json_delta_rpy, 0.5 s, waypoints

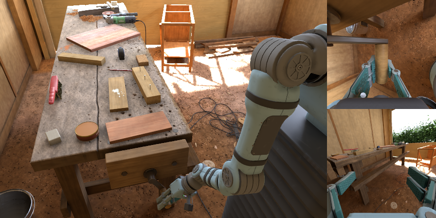R 355 -294 831, 76 64 -7, 63 -77 -11, 120. L 187 414 584, 17 56 -81, 0 -82 -57, 24. Camera -324 556 1449, 77 -21 -60, -26 -97 0

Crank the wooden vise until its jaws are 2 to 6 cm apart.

{"right": {"position": {"x": -0.3, "y": -1.1, "z": -0.3}, "rotation": {"roll": 0.1, "pitch": 0.0, "yaw": 0.0}}, "left": {"position": {"x": 0.0, "y": -51.8, "z": 106.5}, "rotation": {"roll": 0.4, "pitch": -0.4, "yaw": -0.2}, "grip": 0.15}}
